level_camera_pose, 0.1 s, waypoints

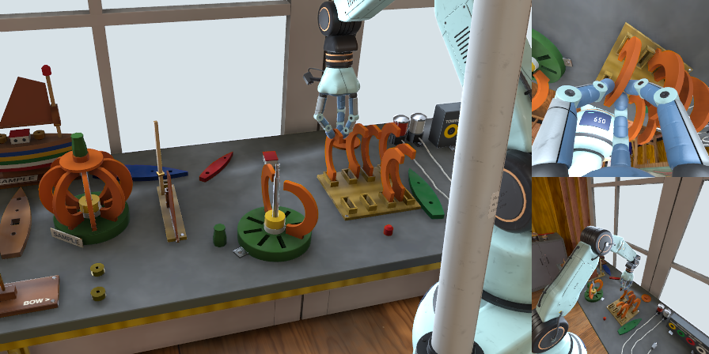R 184 592 1093, 6 97 -24, 96 0 27, 11, tips 0 -17 147, 11 7 147, -8 6 148. Base. Camera 737, 2 55 83, 100 -3 0
R546648523506597476596500527011t500500500i500500500m500500500 B500500500

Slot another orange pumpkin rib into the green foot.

R546648523507597477596500528000t500513494i485491491m515490489
